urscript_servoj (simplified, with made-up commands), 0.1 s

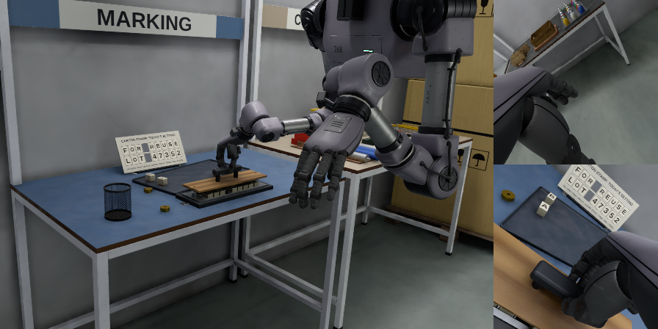R joints -34 12 122 -26 -80 80, 242 -410 89, -1 0 -100, 35 -94 0, 18, tips 15 31 124, 22 63 125, 5 63 125, -12 43 56, -28 40 51. L joints -4 7 139 -9 -101 23, 380 330 260, 1 0 -100, -91 -42 -1, 96, tips 15 12 123, 26 -105 124, 5 -106 125, -16 -106 122, -40 -102 103. Torso joints 509. Base. Camera 812 952 501, -41 -87 -26, -91 41 5
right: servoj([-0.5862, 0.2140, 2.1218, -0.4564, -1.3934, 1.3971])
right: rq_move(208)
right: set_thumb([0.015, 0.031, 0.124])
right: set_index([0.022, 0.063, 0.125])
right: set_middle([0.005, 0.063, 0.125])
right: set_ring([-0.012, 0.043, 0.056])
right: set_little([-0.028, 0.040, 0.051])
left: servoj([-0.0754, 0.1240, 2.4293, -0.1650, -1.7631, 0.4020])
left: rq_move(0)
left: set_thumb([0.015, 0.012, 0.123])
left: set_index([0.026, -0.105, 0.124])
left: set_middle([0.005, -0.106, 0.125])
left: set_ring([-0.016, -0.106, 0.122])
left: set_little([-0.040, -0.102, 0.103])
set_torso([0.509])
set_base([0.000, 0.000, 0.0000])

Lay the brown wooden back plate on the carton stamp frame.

right: servoj([-0.5846, 0.2106, 2.1047, -0.4606, -1.3784, 1.4028])
right: rq_move(248)
right: set_thumb([0.018, 0.055, 0.115])
right: set_index([0.021, 0.049, 0.120])
right: set_middle([0.005, 0.052, 0.120])
right: set_little([-0.027, 0.040, 0.051])
left: servoj([-0.0747, 0.1226, 2.4289, -0.1659, -1.7629, 0.4011])
